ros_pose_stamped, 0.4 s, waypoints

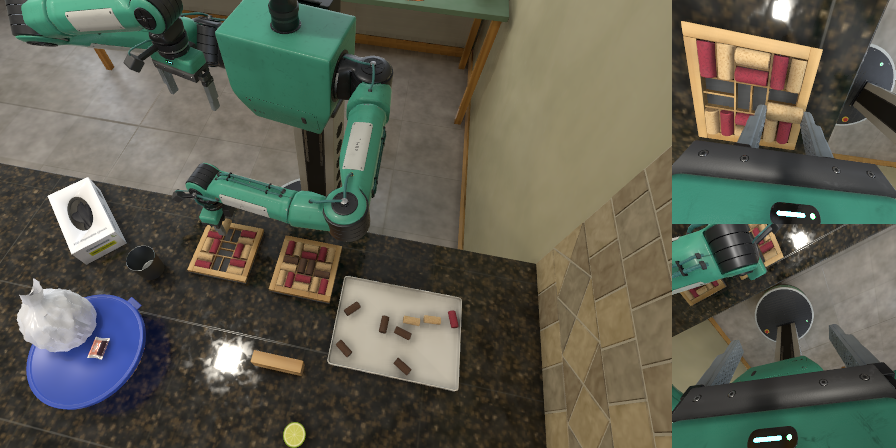R 355 -102 434, 0 0 -100, -10 -99 0, 110. L 484 -46 79, 1 0 -100, -99 -16 -1, 44. Base. Camera 886 453 1049, -47 -17 -87, -36 93 0
right_pose: {position: {x: 0.3551, y: -0.1017, z: 0.4341}, orientation: {x: -0.999, y: 0.052, z: 0.001, w: 0.000}}
right_gripper: {position: 0.1100}
left_pose: {position: {x: 0.4842, y: -0.0458, z: 0.0794}, orientation: {x: -0.760, y: 0.650, z: -0.005, w: 0.003}}
left_gripper: {position: 0.0441}
base: {forward: 0.0000, left: 0.0000, turn_left: 0.000}

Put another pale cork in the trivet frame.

right_pose: {position: {x: 0.3551, y: -0.1004, z: 0.4346}, orientation: {x: -0.999, y: 0.052, z: 0.001, w: 0.000}}
left_pose: {position: {x: 0.4843, y: -0.0513, z: 0.0644}, orientation: {x: -0.760, y: 0.650, z: -0.007, w: 0.001}}
left_gripper: {position: 0.0400}
base: {forward: 0.0002, left: 0.0002, turn_left: 0.000}
